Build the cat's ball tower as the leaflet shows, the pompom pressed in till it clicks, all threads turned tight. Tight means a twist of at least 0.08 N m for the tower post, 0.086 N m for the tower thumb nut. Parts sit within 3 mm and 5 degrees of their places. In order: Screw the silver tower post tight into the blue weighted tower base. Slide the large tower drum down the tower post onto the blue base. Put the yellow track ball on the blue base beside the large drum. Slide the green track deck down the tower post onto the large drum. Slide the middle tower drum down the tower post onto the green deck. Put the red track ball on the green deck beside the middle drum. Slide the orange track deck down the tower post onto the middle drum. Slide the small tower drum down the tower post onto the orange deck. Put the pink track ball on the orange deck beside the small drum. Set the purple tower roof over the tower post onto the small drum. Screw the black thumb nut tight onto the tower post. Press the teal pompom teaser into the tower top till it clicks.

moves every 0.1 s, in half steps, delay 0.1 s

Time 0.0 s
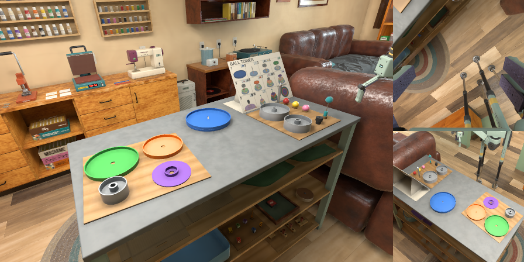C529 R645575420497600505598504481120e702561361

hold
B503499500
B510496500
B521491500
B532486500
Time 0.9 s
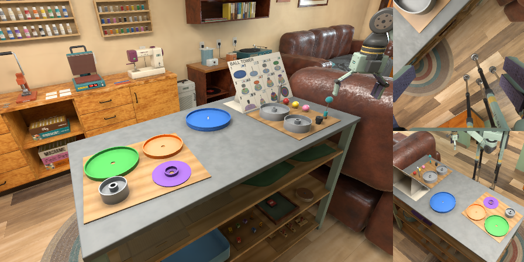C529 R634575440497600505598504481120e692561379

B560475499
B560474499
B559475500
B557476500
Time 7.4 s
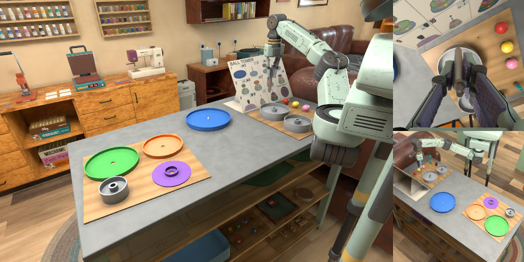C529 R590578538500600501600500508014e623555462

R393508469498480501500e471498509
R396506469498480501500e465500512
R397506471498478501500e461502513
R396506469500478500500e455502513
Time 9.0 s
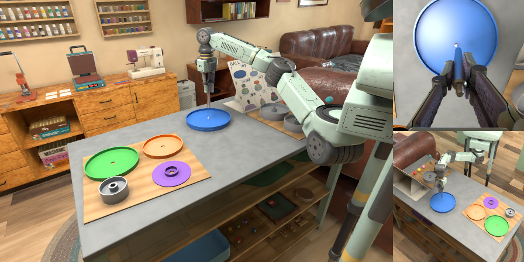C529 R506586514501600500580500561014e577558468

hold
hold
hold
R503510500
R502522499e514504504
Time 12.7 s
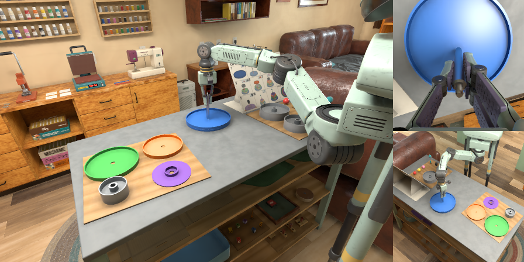C529 R506601513499600500400499497014e583555468

R500502500500606497500e500506500
R500502500502606499500
R501502502500606500500
R501502502500608500500
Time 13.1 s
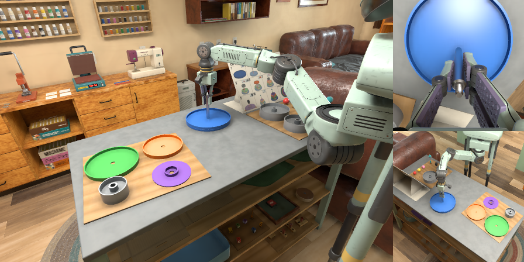C529 R506601513500600500428500569014e583556468

R501502502500606500500
R500502503500606500500
R500502503500598500500
R500502503500564500500
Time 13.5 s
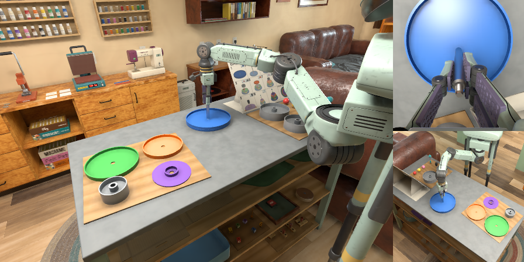C529 R506601513500600500497500600014e582554467

hold
R501500502500504500500
hold
hold
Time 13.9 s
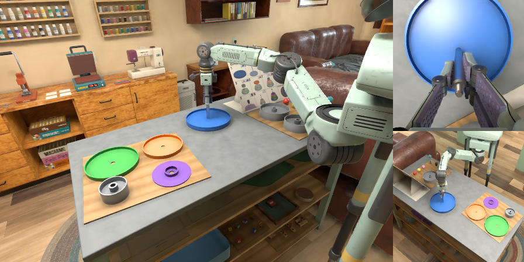C529 R506601513500600500516500599014e582554467

R501502502500500500510
hold
hold
hold
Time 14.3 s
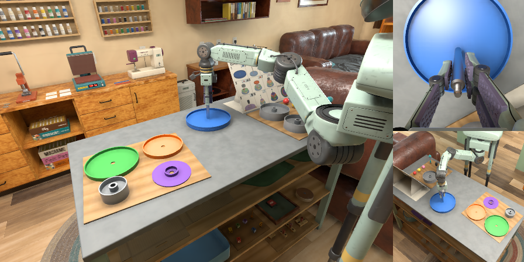C529 R506601513500600500517500599023e583554467

R500498500500490500500
R500498500500452500500
R500500500500414500500e500510506
R499500498500394500500
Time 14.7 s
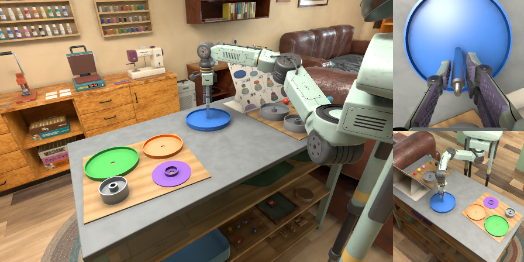C529 R506601513500600500493500600024e583555467

R500500500500390500500e497512505
R500500500500388500500
R500500500500388500500
R499500498500390500500e500512506
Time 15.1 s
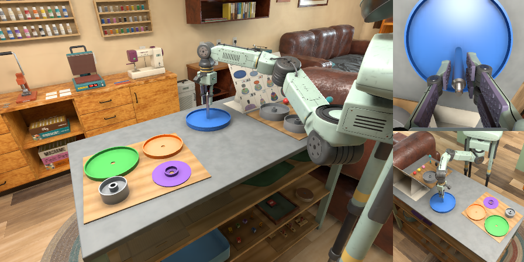C529 R506601513500600500422500563024e583558468

R500500500500390500500
R500500500502388499500e498508504
R500500500500388500500
R499498498500392500500e497508503
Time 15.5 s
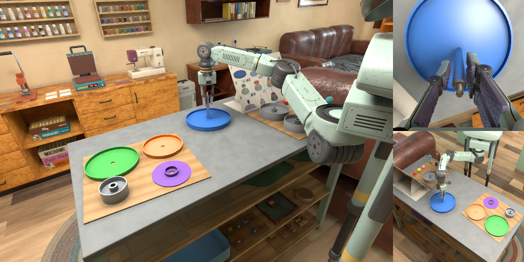C529 R506601513500600500401500486024e583560470

R500500500500390500500
R500500500500388500500e497508503
R500502500500388500500
R500500500500392500500
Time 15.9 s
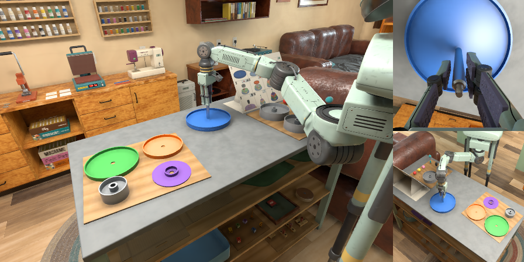C529 R506601513500600500444500417024e582563470

R500500500500392500500e498506501
R500500500500390500500
R500500500500390500500
R499500498500390500500e498504501
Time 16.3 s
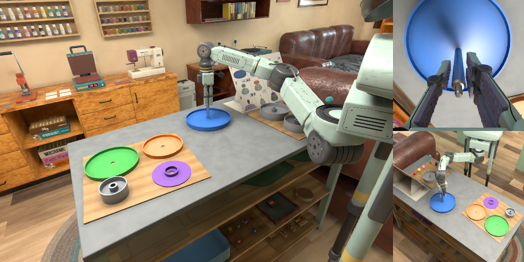C529 R506601513500600499521499402024e582565471

R500500500500388500500
R500500500501390502500
R500502500500390500500e501508502
R500500500500390500500
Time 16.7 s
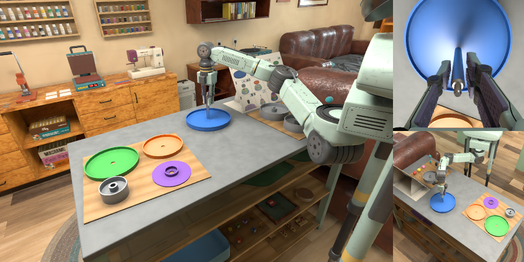C529 R506601513500600500586500449024e582567472

R499498498500388500500e497500500
R500500500500388500500
R500500500500390500500
R500500500500390500500e503506500
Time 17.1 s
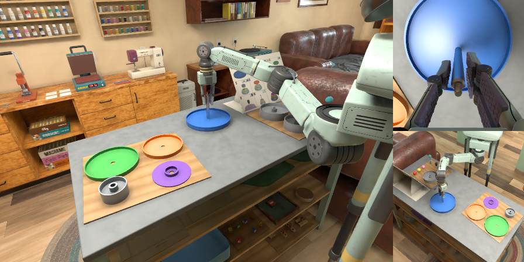C529 R506601513500600500596500528024e581568472

R500502500500396500500
R500500500500436500500
hold
hold
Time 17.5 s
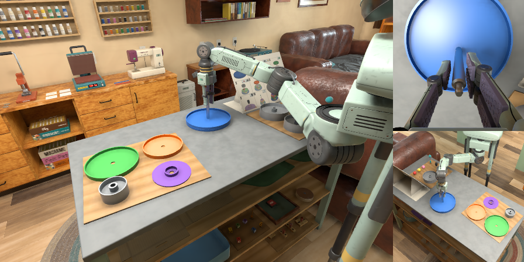C529 R506601513500600500563500578024e581569472

R501500502500500500476
hold
hold
hold
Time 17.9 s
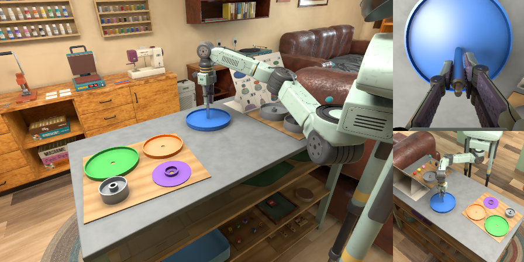C529 R506601513500600500563500578015e581569472

hold
hold
hold
hold
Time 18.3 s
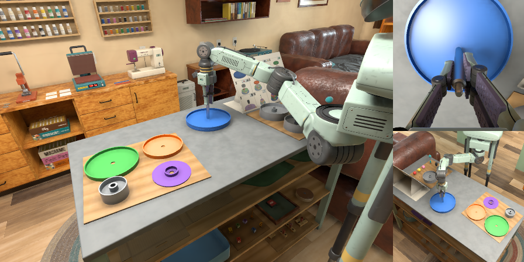C529 R506601513500600500563500578014e581569472

R500500500500508500500
R500500500500546500500e502494499
R500500500500588500500
R501500502500606500500e502492499
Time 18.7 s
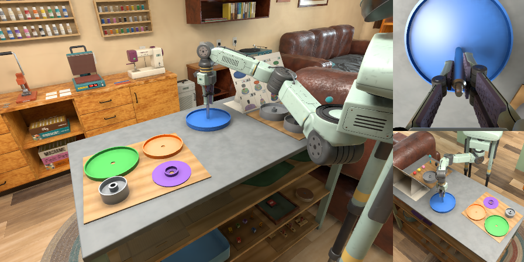C529 R506601513500600500579500561014e581569472

R501500502500608500500
R501500502500610500500
R501500502500610500500e502492499
R503500500500610500500
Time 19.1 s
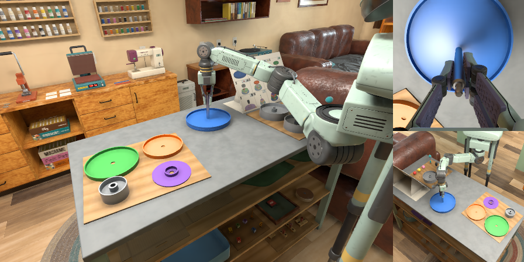C529 R506601513500600500599500484014e581568472

R503500500502610499500e503490497
R503500500499610498500
R503500500499610498500e500490497
R502500499499610498500
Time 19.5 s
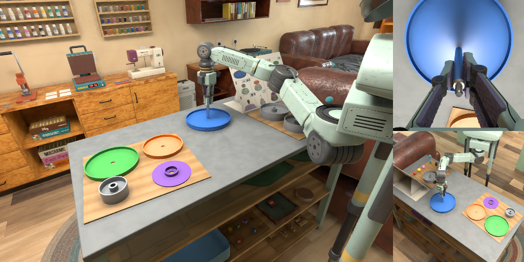C529 R506601513499600500556500417014e582566472

R502500499502610499500e503492497
R502500499499610498500
R502500499499610498500e500486494
R502500499500610500500
